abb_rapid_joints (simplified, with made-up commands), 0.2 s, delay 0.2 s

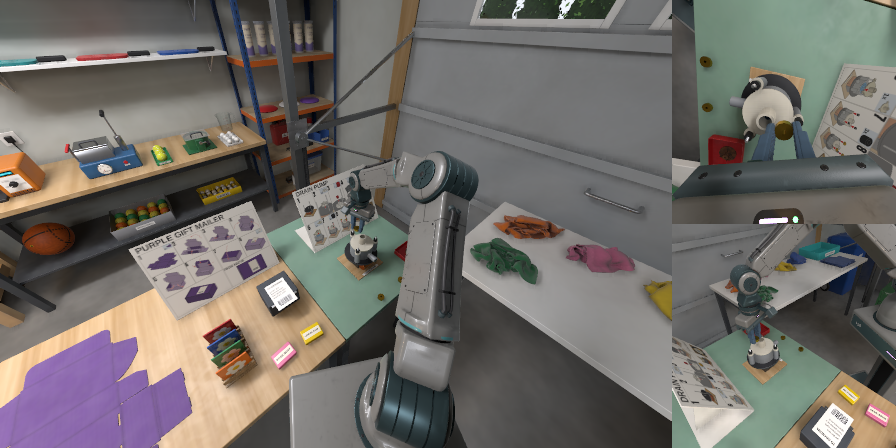R joints 30 48 36 87 -32 56 -120, 635 -69 194, 0 0 -100, 70 71 1, 24. Torso joints 604. Base. Camera 5 135 822, 72 -13 -68, -18 -98 0
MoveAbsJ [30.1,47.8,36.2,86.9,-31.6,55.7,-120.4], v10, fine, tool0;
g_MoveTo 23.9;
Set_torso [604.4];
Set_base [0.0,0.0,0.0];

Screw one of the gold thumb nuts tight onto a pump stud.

MoveAbsJ [28.5,52.0,37.7,82.3,-34.7,57.3,-129.9], v100, fine, tool0;
g_MoveTo 0.2;
